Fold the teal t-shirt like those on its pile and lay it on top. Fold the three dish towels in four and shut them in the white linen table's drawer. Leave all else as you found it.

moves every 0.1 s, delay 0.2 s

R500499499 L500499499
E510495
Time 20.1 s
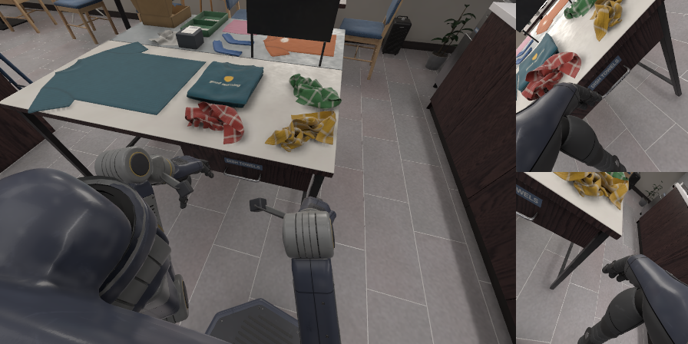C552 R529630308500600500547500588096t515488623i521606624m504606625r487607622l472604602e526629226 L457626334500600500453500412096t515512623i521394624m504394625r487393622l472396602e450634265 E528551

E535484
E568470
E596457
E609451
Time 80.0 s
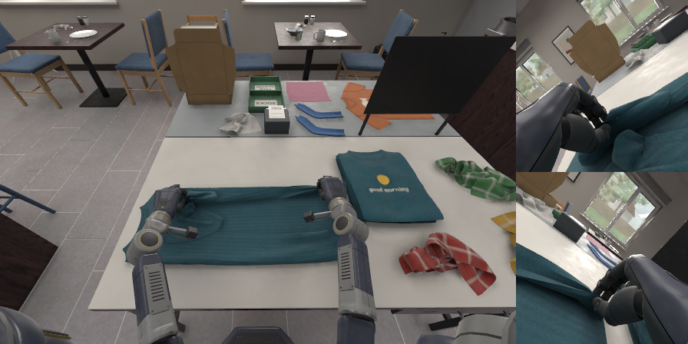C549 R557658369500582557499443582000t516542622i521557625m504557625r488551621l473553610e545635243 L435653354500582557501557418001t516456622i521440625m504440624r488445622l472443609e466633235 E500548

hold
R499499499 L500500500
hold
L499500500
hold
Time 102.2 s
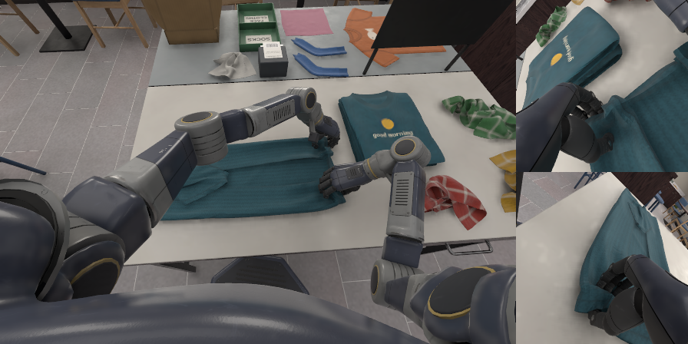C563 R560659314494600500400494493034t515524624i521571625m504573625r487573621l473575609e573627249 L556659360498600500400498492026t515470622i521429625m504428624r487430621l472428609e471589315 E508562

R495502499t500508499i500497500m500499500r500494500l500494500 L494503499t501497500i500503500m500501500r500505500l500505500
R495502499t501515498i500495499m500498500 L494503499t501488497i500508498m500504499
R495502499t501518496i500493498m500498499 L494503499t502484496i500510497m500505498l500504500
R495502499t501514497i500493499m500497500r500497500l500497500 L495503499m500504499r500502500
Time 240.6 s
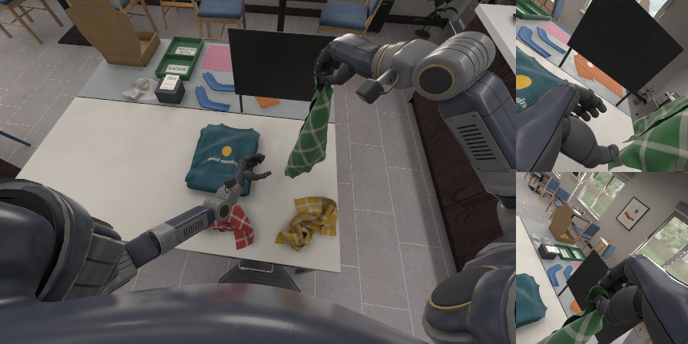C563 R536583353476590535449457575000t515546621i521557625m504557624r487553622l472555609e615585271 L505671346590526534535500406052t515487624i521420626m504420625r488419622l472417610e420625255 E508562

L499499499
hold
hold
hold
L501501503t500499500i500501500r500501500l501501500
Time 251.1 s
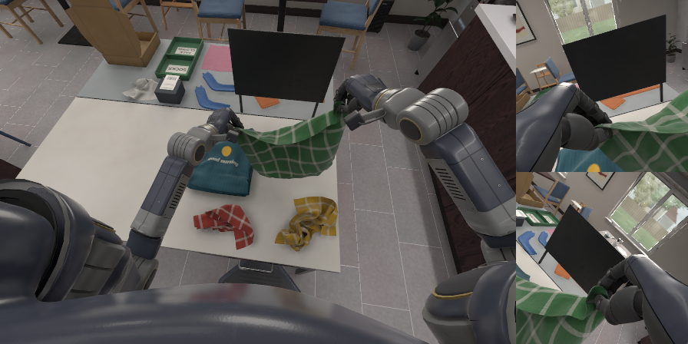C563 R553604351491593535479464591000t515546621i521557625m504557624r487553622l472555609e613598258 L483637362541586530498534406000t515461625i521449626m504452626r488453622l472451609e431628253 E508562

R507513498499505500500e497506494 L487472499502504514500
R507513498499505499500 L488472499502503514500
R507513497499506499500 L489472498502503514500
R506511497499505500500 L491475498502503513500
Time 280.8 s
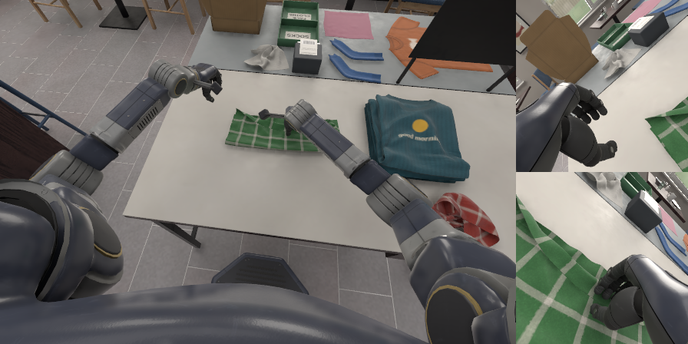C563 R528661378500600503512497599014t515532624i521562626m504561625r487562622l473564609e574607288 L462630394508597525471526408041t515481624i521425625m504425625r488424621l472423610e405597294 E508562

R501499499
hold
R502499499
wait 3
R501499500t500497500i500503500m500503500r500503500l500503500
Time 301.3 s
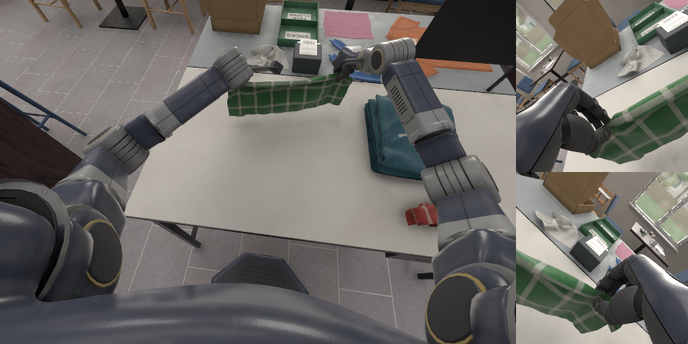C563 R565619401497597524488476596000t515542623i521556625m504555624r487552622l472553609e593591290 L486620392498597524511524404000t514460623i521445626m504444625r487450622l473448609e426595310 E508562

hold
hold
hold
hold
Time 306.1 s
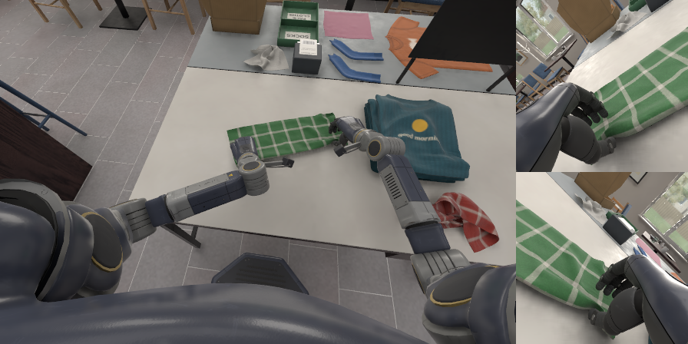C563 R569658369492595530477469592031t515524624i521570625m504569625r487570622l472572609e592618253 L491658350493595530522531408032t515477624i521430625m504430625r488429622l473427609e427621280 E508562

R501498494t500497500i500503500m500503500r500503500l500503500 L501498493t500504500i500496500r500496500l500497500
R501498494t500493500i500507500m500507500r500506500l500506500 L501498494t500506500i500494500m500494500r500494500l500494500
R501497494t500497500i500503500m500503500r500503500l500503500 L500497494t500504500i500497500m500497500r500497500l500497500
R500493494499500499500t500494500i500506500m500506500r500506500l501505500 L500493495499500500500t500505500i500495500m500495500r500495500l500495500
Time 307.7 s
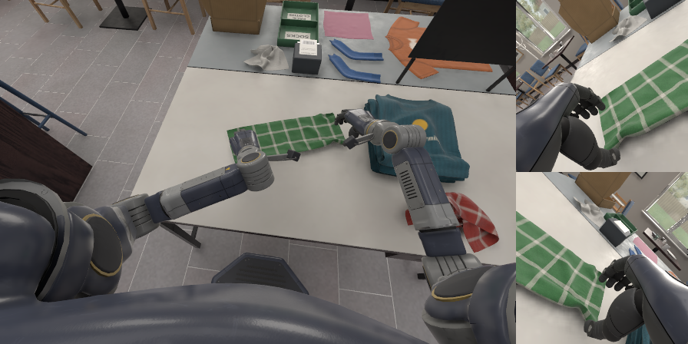C563 R570644363494597525477474594062t515508624i521586625m504585625r487586622l472588609e596616252 L493645344494597525522526406062t515492624i521415625m504415625r487414622l472412609e429621283 E508562

R504484485504503500500 L507493513497515500500t500502500i500498500m500498500r500498500l500498499
R504483483504503501500 L508493514497516500500
R504483483504503501500 L508494514498516500500t500502500i500498500r500499500e490487514
R504484483503503500500 L509495514498516500500i500499500m500499500r500499500l500497499
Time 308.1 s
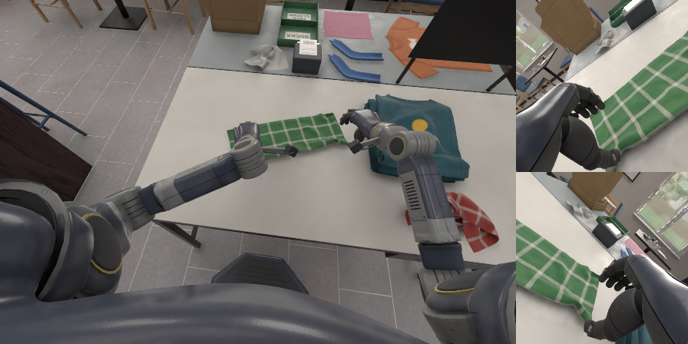C563 R572638358494595530481469593062t515508624i521586625m504585625r487586622l472588609e593619246 L496642349498597522504522403065t515493624i521413625m504413625r487412622l472411609e426618286 E508562

R504485482503504500500 L510496513497516500500t500502500i500498500m500498500r500498500l500495499
R504485482504504501500 L510497512497515500500
R504485482504503501500e488506485 L510497512498515500500t500502500i500498500m500498500r500498500l500497499
R504486482503503501500 L510497511498516500500
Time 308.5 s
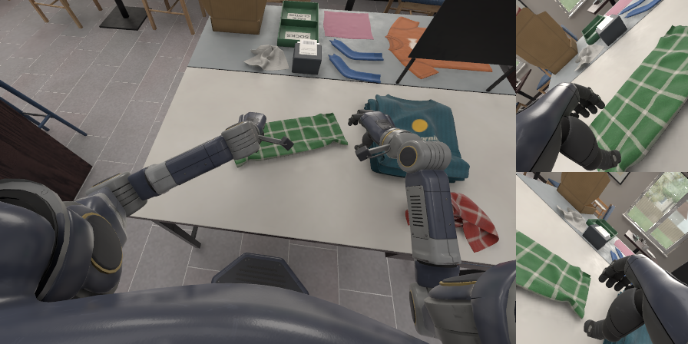C563 R574632352495594535486465592062t515508624i521586625m504585625r487586622l472588609e588623238 L500641355502598518483518403068t515495624i521411625m504411625r487411622l473411609e422612292 E508562

R503487482503503501500i500499500 L510498510498516500500t500502500i500498500m500498500r500498500l500498500
R502488482504503500500 L510499510498516500500i500499500e496482515
R503489481504503500500t500501500m500499500r500499500l500499500 L511500510498516500500t500502500i500499500r500498500e497481517
R503489481504502500500e459509495 L511501509498516501500i500499500
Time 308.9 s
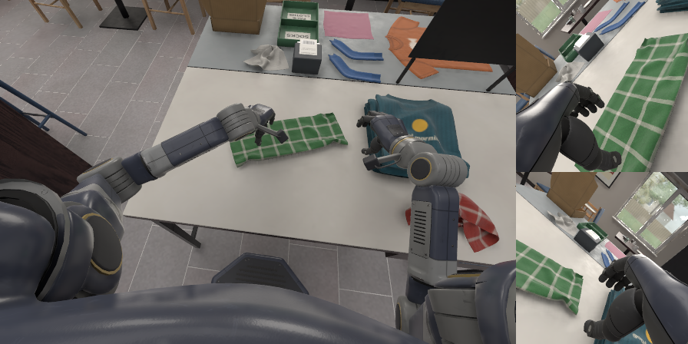C563 R576626345496591541491459591062t515508624i521585625m504585625r487586622l472588609e580626232 L505640360505599514460515409072t515496624i521409625m504409625r487409622l473408608e420606298 E508562

R502489482504502500500r500498500l500499500e438511508 L512502508498515502500t500502500i500498500m500498500l499497499
R502489484504502500500t501506500i500497500m500499500e421506526 L511502507499513501500r500499500
R502491485504502500500t500501500i500499500e429498530 L509503506499512501500
R500493485503501500500i500499500l500499500e451493520 L509503506499512501500t500502500i500499500r500498500l500498499
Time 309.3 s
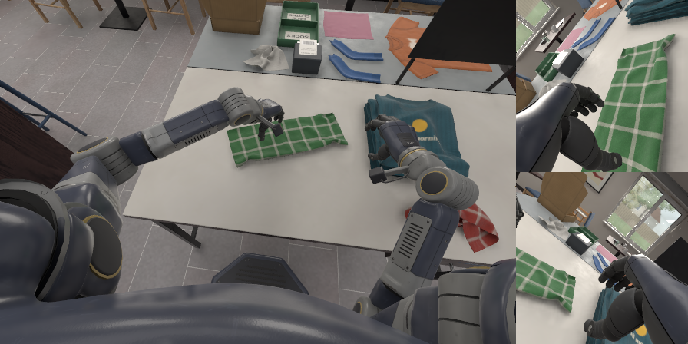C563 R577620337498588548495452588060t515509624i521585625m504584625r487585622l472586609e559630230 L511641365506599509437510423076t515498624i521408625m504408625r487407622l472407608e420598306 E508562

R501493483503501500500t500499500e468493509 L512505506499514501500r500499500
R503491480504502500500i500499500m500499500r500499500l500499500e475493503 L514506506499515501500i500498500m500498500r500498500
R502491479505502500500t500501500e479494499 L514507506499515502500
R501491480505502500500r500498500l500499500e482494497 L514508506499516502500t500501500i500498500r500498500l500497499
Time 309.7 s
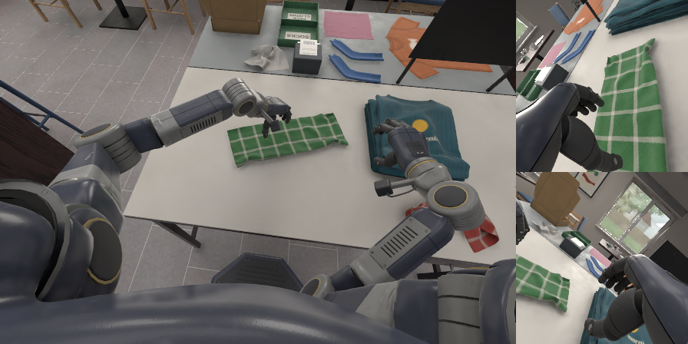C563 R579616330499585553497447585058t515511624i521583625m504584625r487584622l472585609e535628239 L515643368505600506423508437079t515500624i521406625m504407625r487406622l473406608e423593310 E508562

R502492481504502500500t500506500i500497500m500498500e485494497 L515509506499516501500
R502492481504502500500t500501500i500499500m500499500r500498500l500498500e486494497 L515510506499516501500t500502500i500499500m500498500r500498500l500496498
R501492480504502500500t500507500i500496500m500497500e486494496 L515512505499516502500i500499500r500499500
R501493481504502500500t500499500i500499500m500499500e487494496 L515511503499515502500
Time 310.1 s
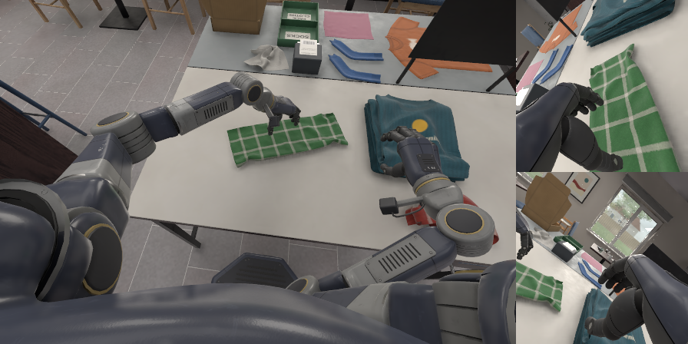C563 R580613322501581559500441581053t515514624i521581625m504582625r487582622l472584609e525625239 L522647371504600502410504457082t514502624i521404626m504405625r487404622l473404607e431590315 E508562

R501495485504502501500e489495498 L512508502500512501500
R501497489i500501500e492497502 L508506501500508500500l499497499
R500498494501500500500e497498501 L503503500500504500500
Re500500499
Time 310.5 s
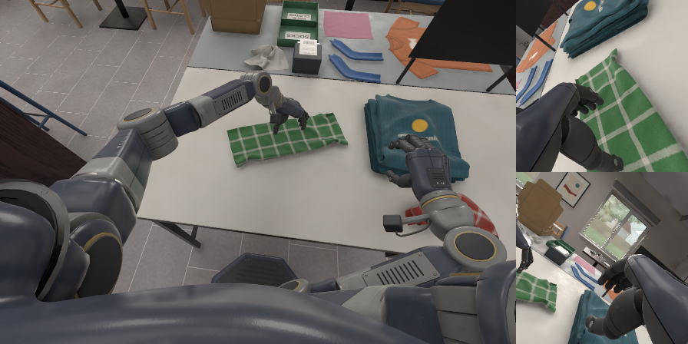C563 R580610315502577564503436577051t515514624i521580625m504581625r487581622l472583610e518622238 L527652373502600500403502476085t514503624i521403625m504403625r487403622l473405607e443590318 E508562

hold
R500500499
hold
hold
R500500499
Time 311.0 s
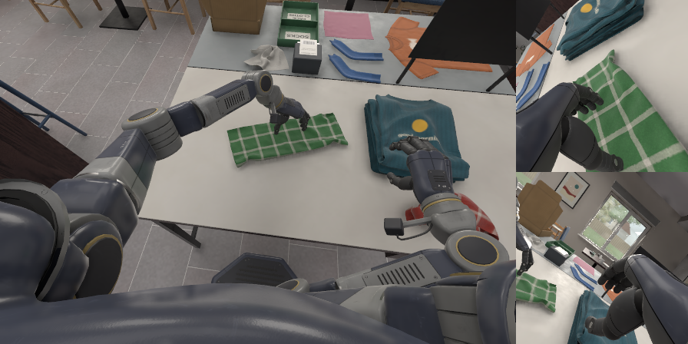C563 R580610314502576564503436576052t515513624i521580625m504581625r487581622l472583610e518621238 L528652373502600500402502478085t514503624i521403625m504403625r487403622l472402606e445590318 E508562

hold
R500500498
hold
R500500499
hold
L500501499
L500503499
L500506499
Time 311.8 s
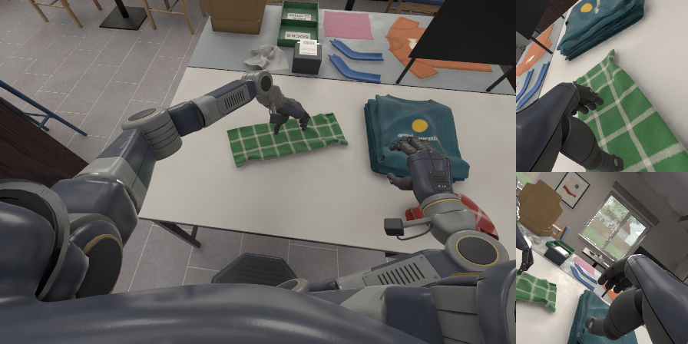C563 R580610314502577564503436576052t515513624i521580625m504581625r487581622l472583610e518621238 L528652373502600500402502478085t514503624i521403625m504403625r487403622l472402606e445590318 E508562

L500509499
L500511498
L500511498
L500510499
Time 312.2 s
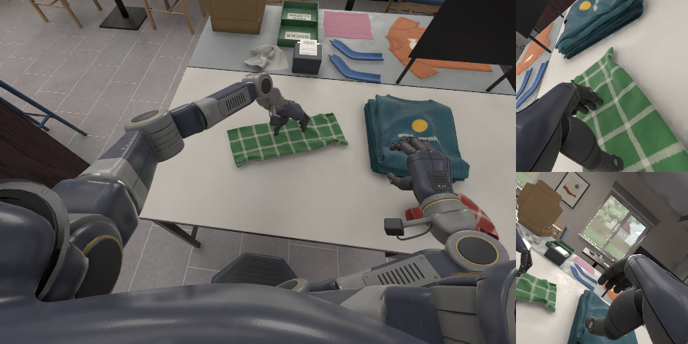C563 R580610314502577564503436576052t515513624i521580625m504581625r487581622l472583610e518621238 L528655373502600500402502478085t514503624i521403625m504403625r487403622l472402606e446591317 E508562

L500510499
L500508499
L500506499
L500503499
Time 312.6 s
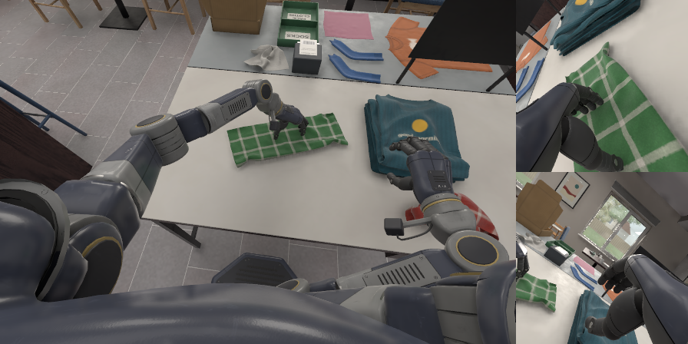C563 R580610314502577564503436576052t515513624i521580625m504581625r487581622l472583610e518621238 L528660373502600500402502478085t514503624i521403625m504403625r487403622l472402606e448593316 E508562

Lt501500500
hold
Lm501500501
Lt501497501i500501500m501502501r500501500l500501501
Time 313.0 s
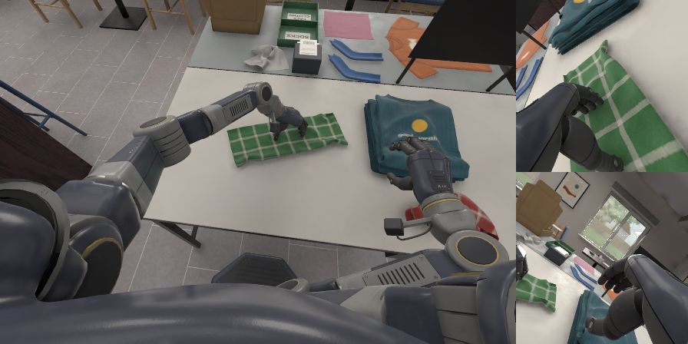C563 R580610314502577564503436576052t515513624i521580625m504581625r487581622l472583610e518621238 L528662373502600500402502478085t515504624i521403625m504403625r487403622l472402606e449594316 E508562

Lt501493501i500502500r500506500l500505502
Lt500485501i500506501m500504500
Lt501478501i499510501m500506500
Lt501479500i499509501m500506500r500502500l500502501
Lt501488500m500505500r500503500l500503501
Lt501496499i500502499m500504499r500505500l500505501
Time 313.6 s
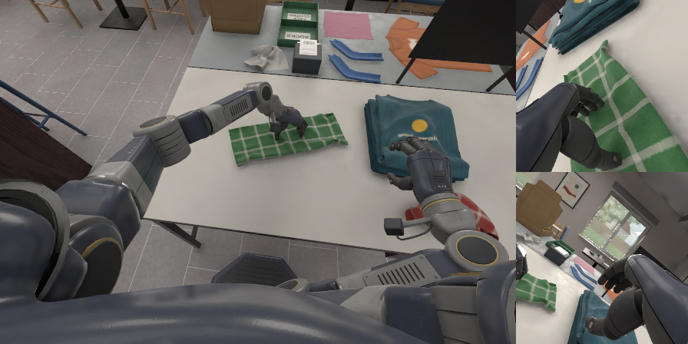C563 R580610314502576564503436576052t515513624i521580625m504581625r487581622l472583610e518621238 L528662374502600500402502478071t515495625i521409626m504407626r487409622l472407608e449594317 E508562

Lt500501499i501500499m500502499r500504500l500503501
Lt500507500i501497499m500498500r500499500l500499500
Lt500512500i500494500m500496501r500495500l501498500
Lt500513500i500494500m500496501l500496499
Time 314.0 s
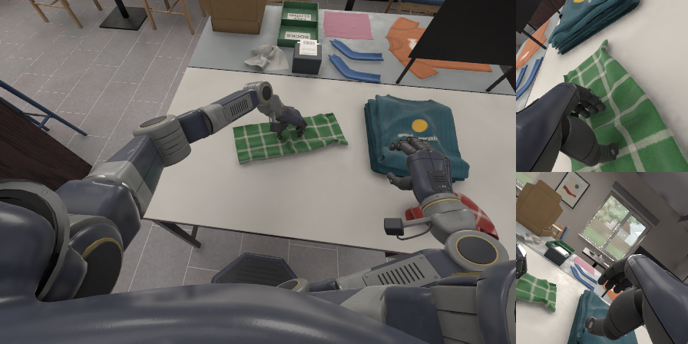C563 R580610314502577564503436576052t515513624i521580625m504581625r487581622l472583610e518621238 L528662374501600500402501478057t515485624i521415626m504413625r487413622l472411609e449593317 E508562

Lt500512500m500498500r500497500l500497499
Lt501509500
Lm500499500
Lm500501500r500501500l500501501
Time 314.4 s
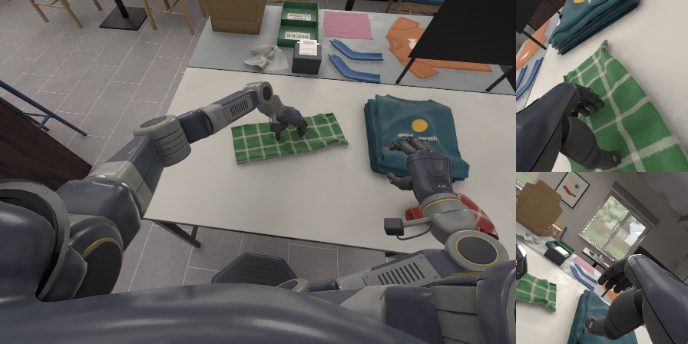C563 R580610314502577564503436576052t515513624i521580625m504581625r487581622l472583610e518621238 L529662373502600500402502478073t514497625i521408626m504409626r487408622l472408608e449594316 E508562

Lt500497500i500502500r500502500
Lm500502500
Lt500496500
Lt500495500i500501500
Lt500495501i500502500r500505500l500505501
Lt501486501i500506500m500504500
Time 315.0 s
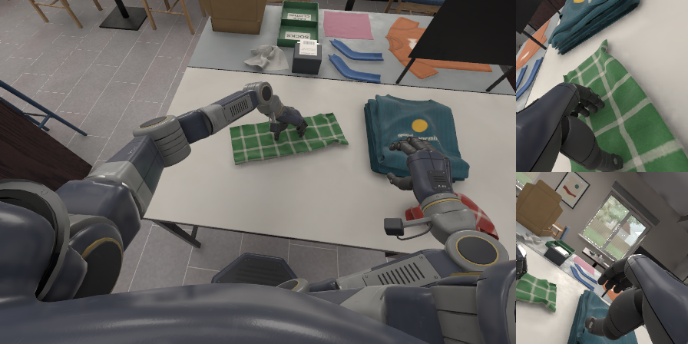C563 R580610314502576564503436576052t515513624i521580625m504581625r487581622l472583610e518621238 L528662373502600500402502478076t515500624i521410626m504410625r487410622l472408608e449594316 E508562

Lt501478500i500511500m500507500r500505500
Lt501477499i500510500l500502500
Li500508499m500507499r500505500l500504500
Lt501493498m500505499r500506500
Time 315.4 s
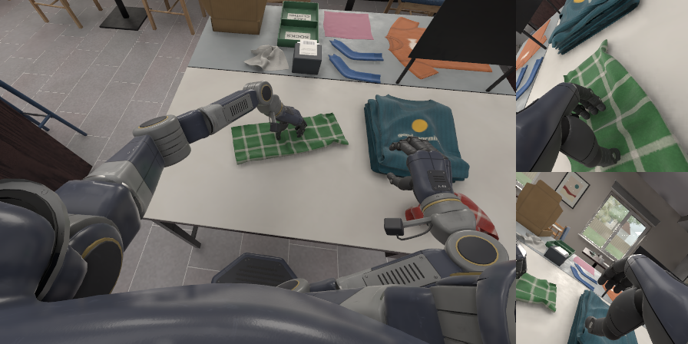C563 R580610314502576564503436576052t515513624i521580625m504581625r487581622l472583610e518621238 L528661374501600500402501478056t515487625i521418626m504415625r487415622l472413609e449594317 E508562

Lt501502500i500499500m500501500r500502500l500501500
Lt500512501i500493501m500496501r500496500l501499501
Lt500515501i500490501m500493501r500493500l501497500
Lt500516500i500491500l500495500
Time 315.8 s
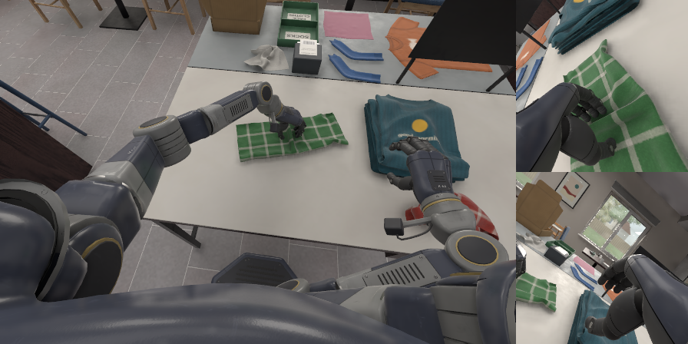C563 R580610314502577564503436576052t515513624i521580625m504581625r487581622l472583610e518621238 L528662373502600500402502478042t515478623i521422625m504419625r487419622l472417609e449594316 E508562

Lt500513500i500496500
Lt501510500
hold
Lt501500500i500498500r500503500l500503500
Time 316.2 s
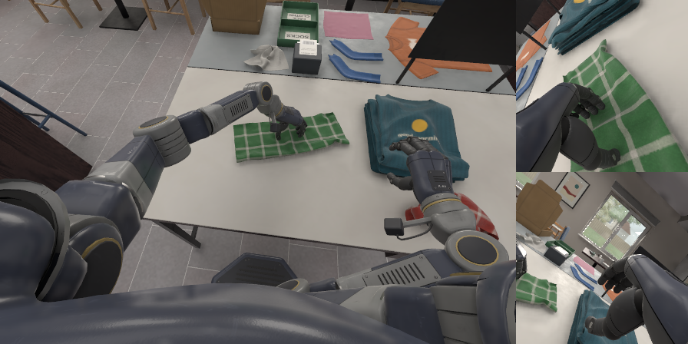C563 R580610314502577564503436576052t515513624i521580625m504581625r487581622l472583610e518621238 L529662373502600500402502478066t515494624i521413626m504414625r487413622l472411609e449594316 E508562

Lt501488500i500503500m500502500r500505500l500505500
Lt501479499i500508499m500505499l500504500
Lt501474498i500511499m500506499l500500499
Lt501477497i500511499m500508499r500504500l499501498
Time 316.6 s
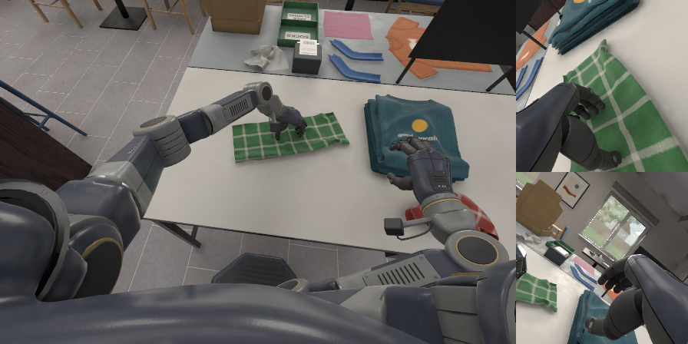C563 R580610314502576564503436576052t515513624i521580625m504581625r487581622l472583610e518621238 L528662373502600500402502478064t515493624i521414626m504414625r487417622l473417611e449594316 E508562

Lt501487498i500508500m500508500r500507500l499504498
Lt500497500m500508500r500509500l499507498
Lt500503501i500504500m500506500r500509500l500507499
Lt499504501m500504500r500507500l500506500
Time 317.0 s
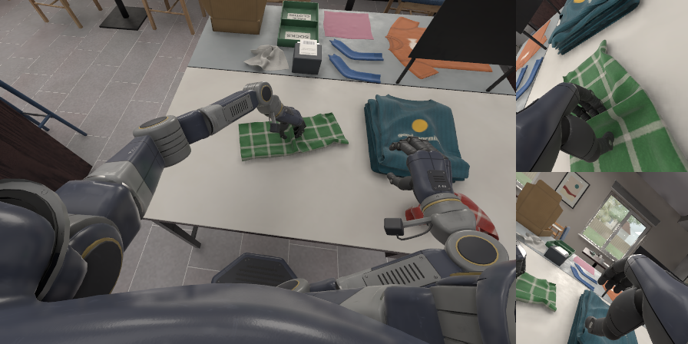C563 R580610314502577564503436576052t515513624i521580625m504581625r487581622l472583610e518621238 L529662373502600500402502478029t516468622i521426625m504424624r487423622l473422610e449594316 E508562

Lt499505501i500501500m500501500r500503500l500502500
Lt499509501i500496500m500497500r500496500l500496500
Lt500513502i500493501m500493501r500491500l500491500
Lt500513502r500491500l500491500
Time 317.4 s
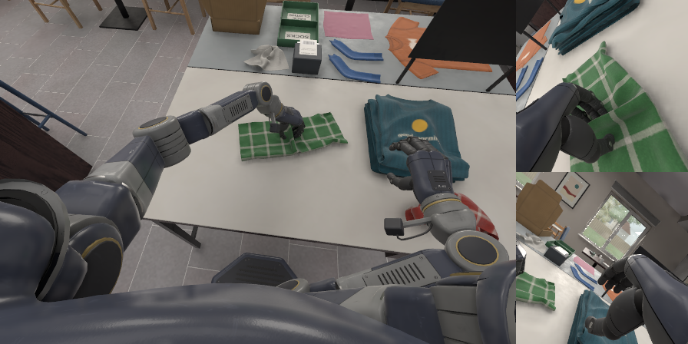C563 R580610314502577564503436576052t515513624i521580625m504581625r487581622l472583610e518621238 L529662373502600500402502478029t515472623i521428625m504428624r487430622l472428609e449594316 E508562

Lt500512501i500495500
Lt500510500
Lt500508500i500499500
Lt500503500i500502500m500501500r500502500l500501500
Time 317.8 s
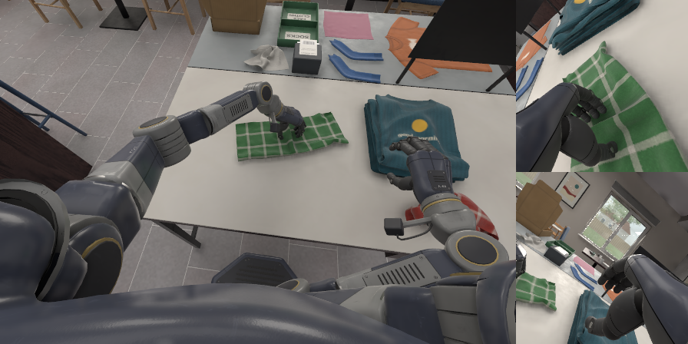C563 R580610314502576564503436576052t515513624i521580625m504581625r487581622l472583610e518621238 L529662373502600500402502478046t515482624i521421626m504422625r487421622l472419609e449594316 E508562

Lt501494500r500506500l500506500
Lt501485498i500506499m500503499
Lt502477497i500509499m500505499
Lt502478496i500510499m500506499r500502499l500502500
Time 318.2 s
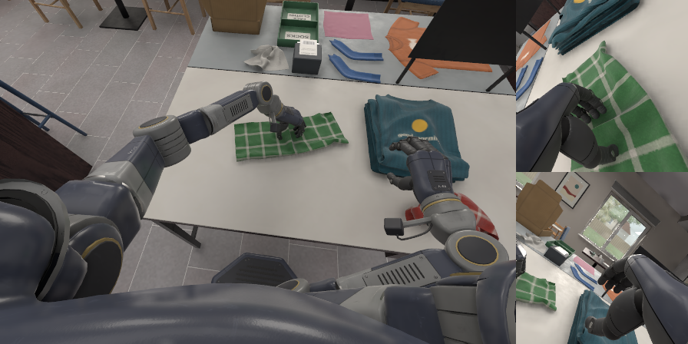C563 R580610314502577564503436576052t515513624i521580625m504581625r487581622l472583610e518621238 L528662373502600500402502478048t515485624i521422625m504422625r487424622l472422609e449594316 E508562

Lt501485497i500508499m500506499r500503500l500503500
Lt500495499i500506499m500505500r500506500l500506500
Lt499501501i500503500
Lt499507503i500500501m500500501r500502500l500502500
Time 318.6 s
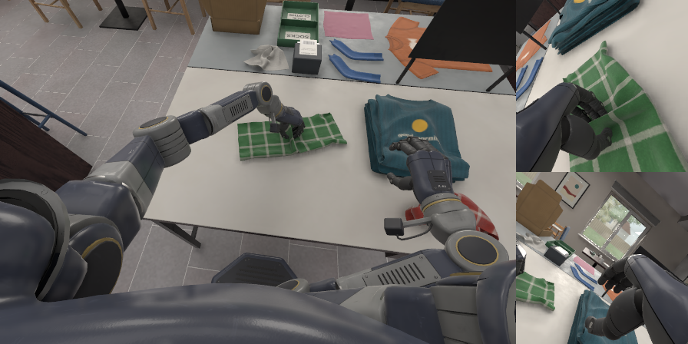C563 R580610314502577564503436576052t515513624i521580625m504581625r487581622l472583610e518621238 L528662373502600500402502478018t517463621i521431624m504429624r487427622l472425609e449594316 E508562

Lt499514503i500497501r500499500l500499500
Li500497501m499499501
Lt500505502r500502500l500502500
Lt500495500i500502500m500501500r500504500l500504500
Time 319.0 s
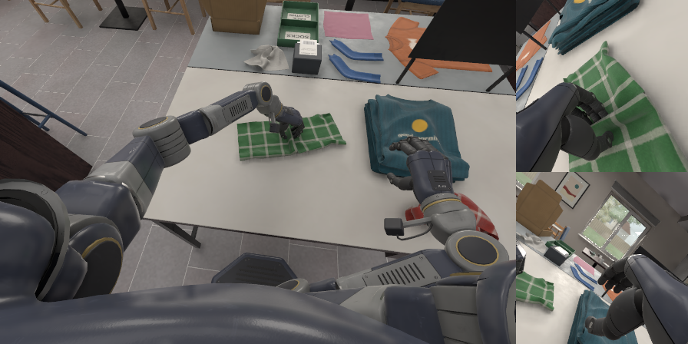C563 R580610314502576564503436576052t515513624i521580625m504581625r487581622l472583610e518621238 L528662373502600500402502478023t515469623i521433625m504431625r487431622l472429609e449594316 E508562

Lt501486497i500506499m500503499
Lt502481494i500510498m500504499r500503500l500503500
Lt502484495i500509498m500504499
Li500507498m500504499r500502500l500502500
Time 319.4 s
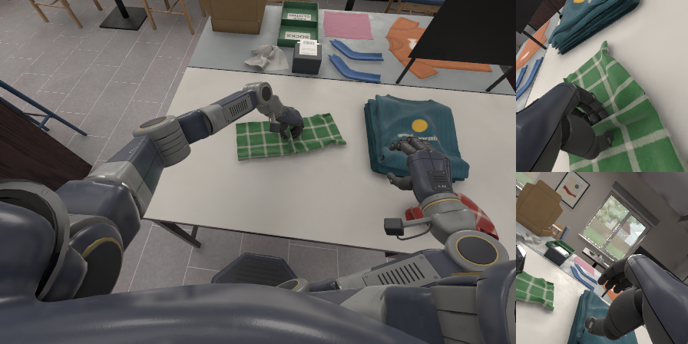C563 R580610314502577564503436576052t515513624i521580625m504581625r487581622l472583610e518621238 L528662373502600500402502478015t516464622i521435625m504433624r487434622l472432609e449594316 E508562

Lt500494499i500505499r500503500l500503500
Lt500494498i500506499m500503500
Lm500503500r500503500l501502500
Lt500493497i500508498m500503500l501502500
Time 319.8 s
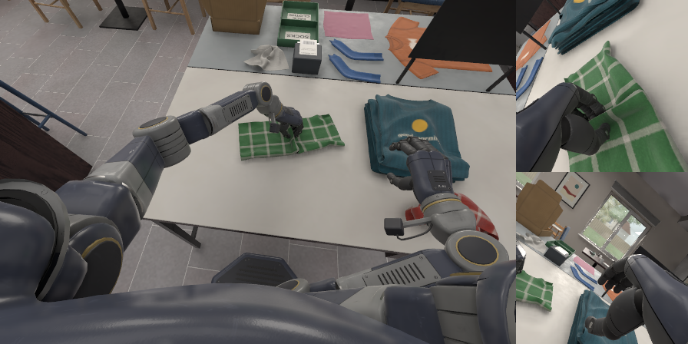C563 R580610314502577564503436576052t515513624i521580625m504581625r487581622l472583610e518621238 L528662373502600500402502478002t517455620i521439624m504437623r487437622l472435609e449594316 E508562

Lt500492497m500503499r500503500l500503500
Lm500503499
Li499508497m500503499
hold
Lt501491496
hold
